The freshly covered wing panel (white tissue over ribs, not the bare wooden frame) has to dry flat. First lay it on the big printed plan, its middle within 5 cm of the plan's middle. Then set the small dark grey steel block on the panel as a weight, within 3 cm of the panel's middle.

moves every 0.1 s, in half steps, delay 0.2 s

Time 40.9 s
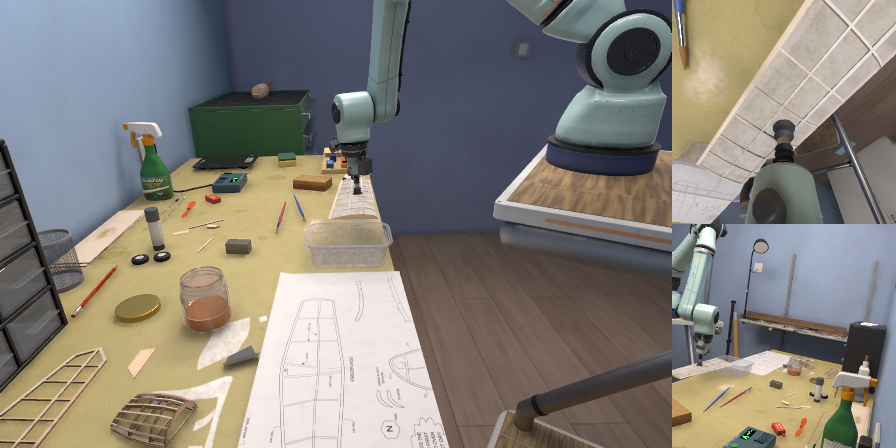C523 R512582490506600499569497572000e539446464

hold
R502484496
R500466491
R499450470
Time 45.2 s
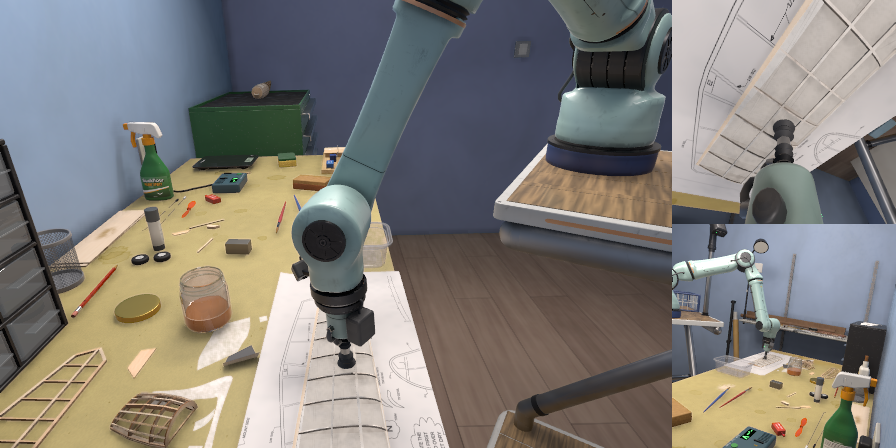C523 R501596359506600499566497575000e545465372

hold
hold
R502488501
R502472501
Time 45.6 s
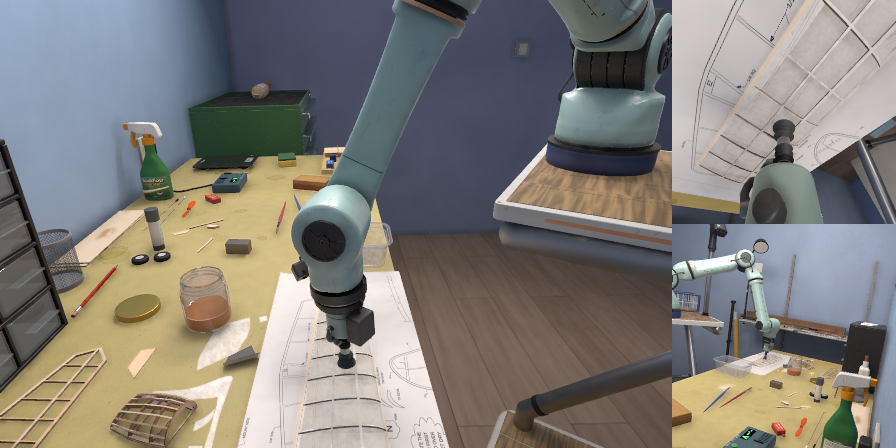C523 R501597359507600499566496575040e545465372

R499448502500500504500e516460508
R497422505499500511500e529436514
R494410517502500519500e539422521
R487408527503500530500e540418528
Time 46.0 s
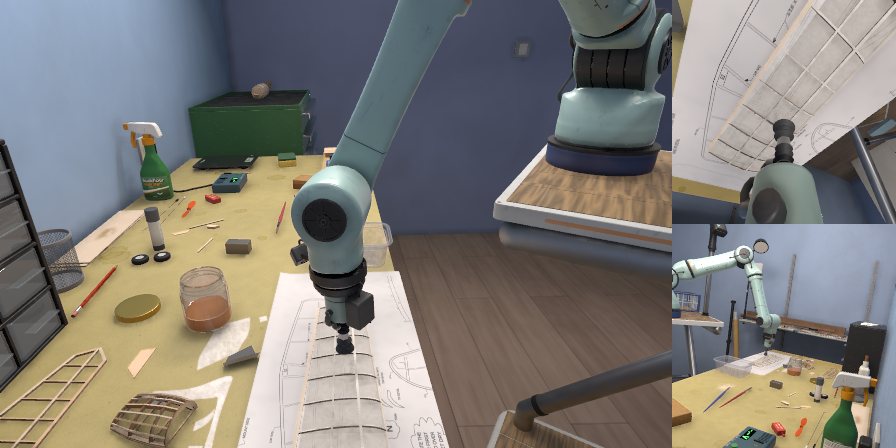C523 R500583360501600499566500575040e549456374

R477418542503500535500
R470430557505500536500
R463448566508500538500
R458462571510502538500
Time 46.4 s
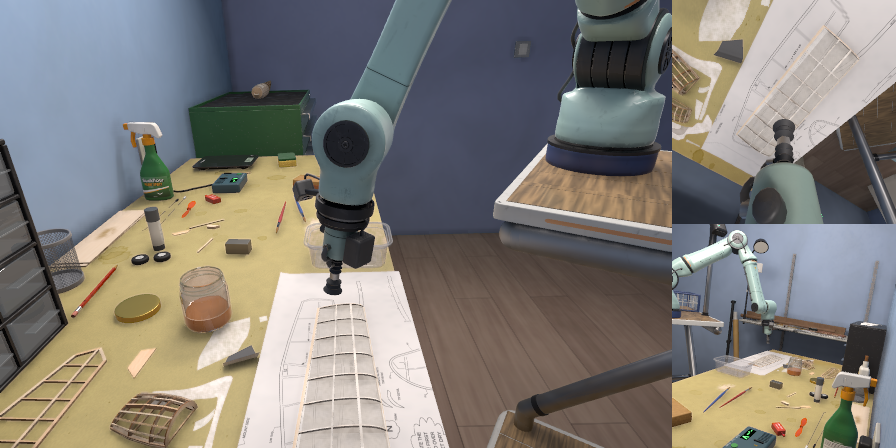C523 R495568368478598501564513576040e555440383

R457474575513502537500
R456486576516502535500e473498545
R453492582516502530500e473510531
R448496588517502524500
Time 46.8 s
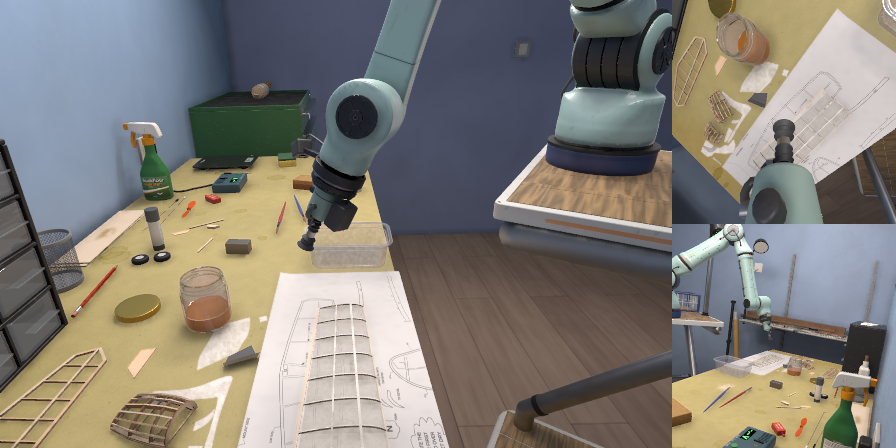C523 R485563384453587510560523577040e551436395

R446498592514504512500
R446500592510504494500
R447498594503504479500
R450498589497502470500
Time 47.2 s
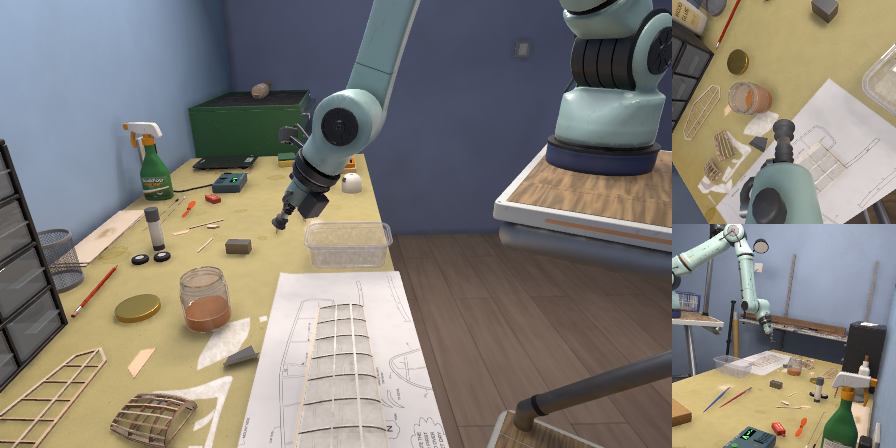C523 R473563404446582520560520578040e545439402

R452498584493502465500
R451498581489502463500
R451502581486500464500
R453506582485500466500
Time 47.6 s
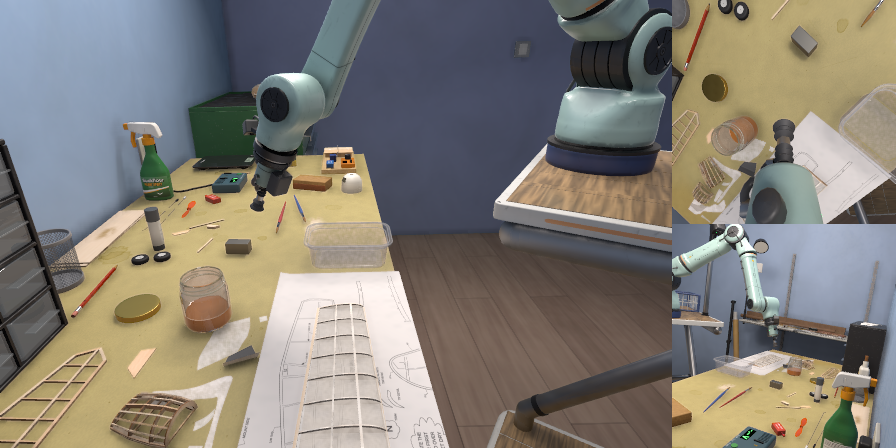C523 R461563423469594517565508576040e538444406

R456516581483500467500
R455530578481500471500
R463546566485500477500
R476558544489500486500
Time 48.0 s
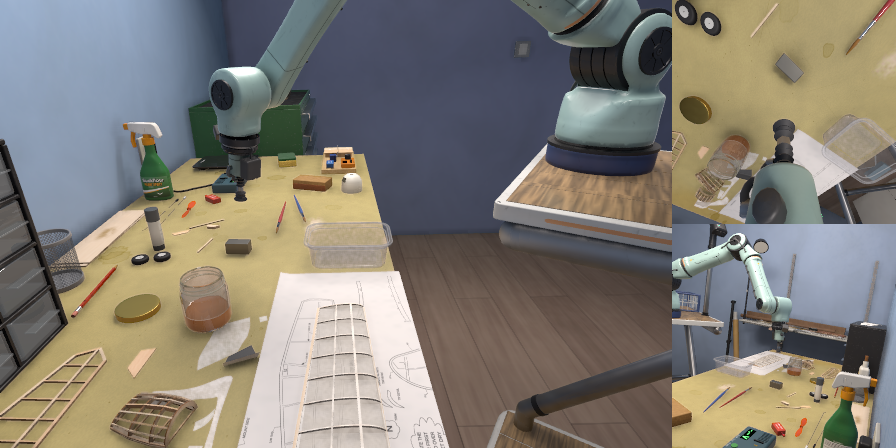C523 R450567441493600505565501576040e526460417

R489552523
R496534507498500499500
R500518500
R503512499
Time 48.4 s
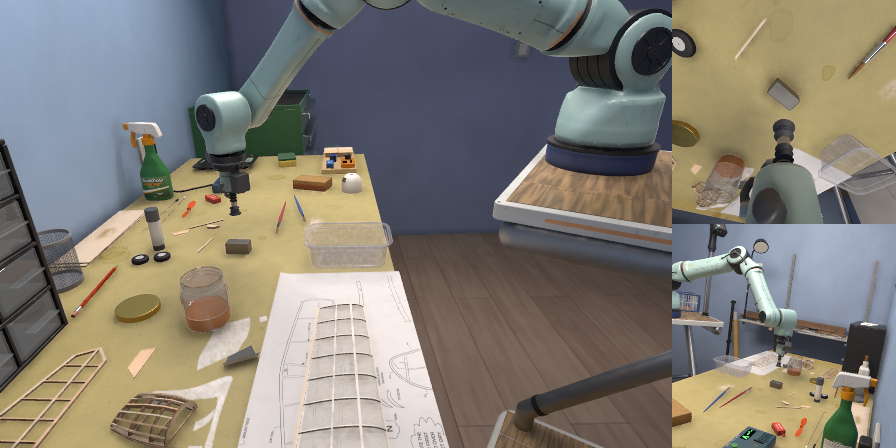C523 R447578447500600500565500576040e520472424

R503506499
hold
hold
hold
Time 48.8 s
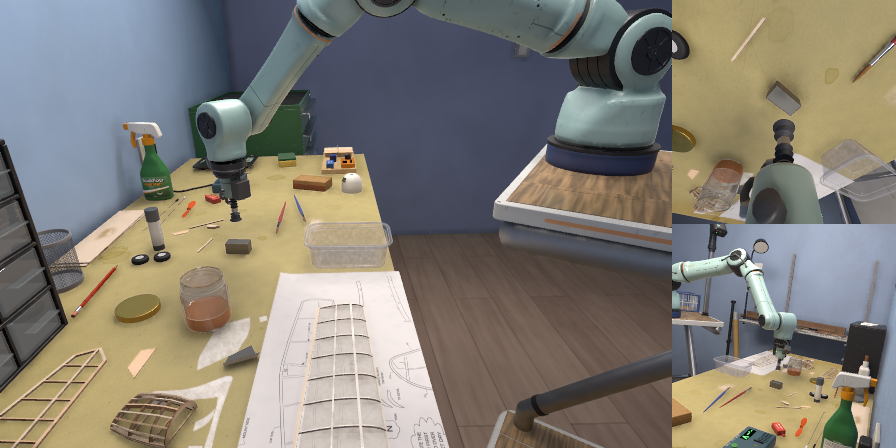C523 R447580447500600500565500576040e520474424

R501516503500500500460
R497536505
R497548505
R498548504
R501538503
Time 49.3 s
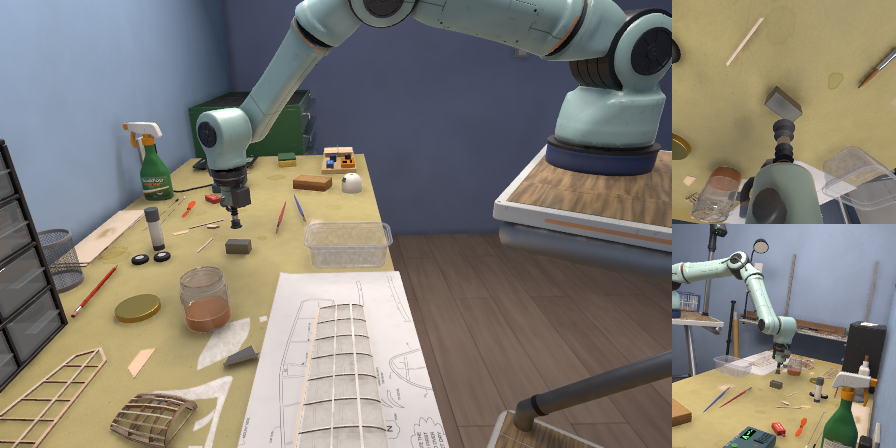C523 R446587448500600500565500576000e518480425

R502524501
R502510501
R502500501
R502490501
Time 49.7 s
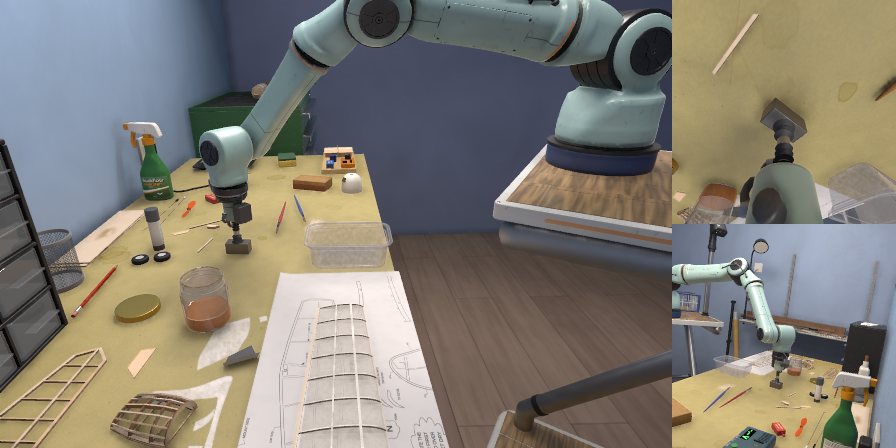C523 R446593448500600500565500576000e517484426

R503474499
R503450499e509462500
R502436501e512454499
R500438500e511460496
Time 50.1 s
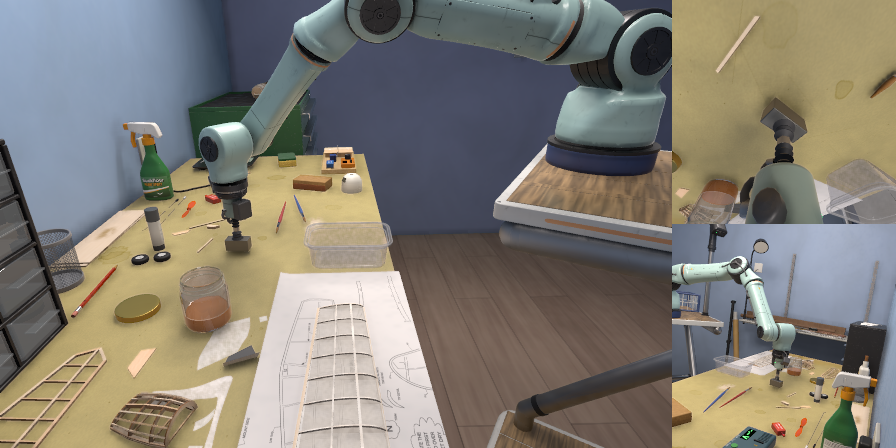C523 R446588448500600500565500576000e518480426

R501452498e509470495
R503472499
hold
hold
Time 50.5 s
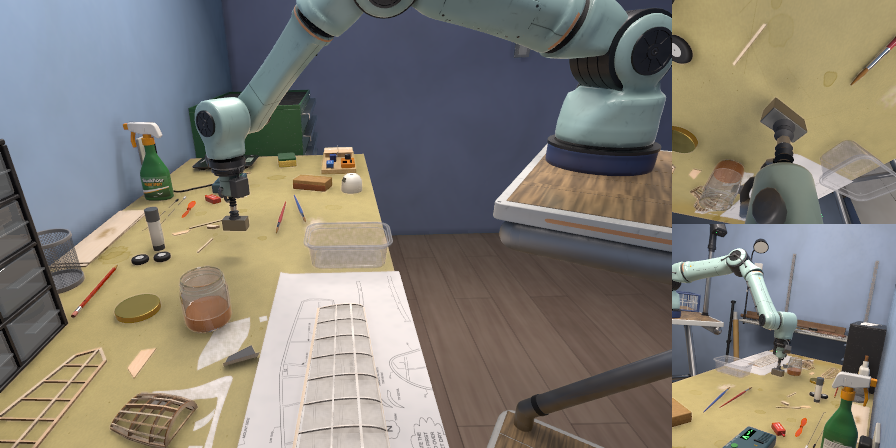C523 R446578449500600500566500576000e520473425

hold
R502480496
R505462489
R519448469
R535444448
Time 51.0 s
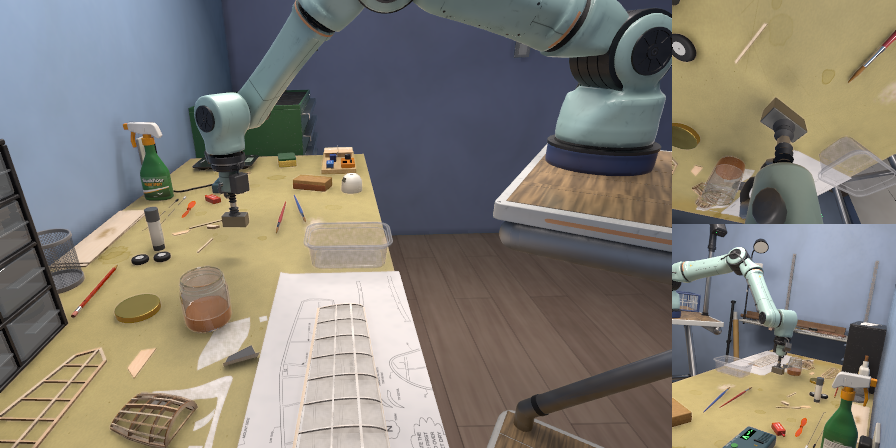C523 R446575447500600500565500576000e521471424

R545452426
R552468412501500498500
R557480407
R557488407499500497500
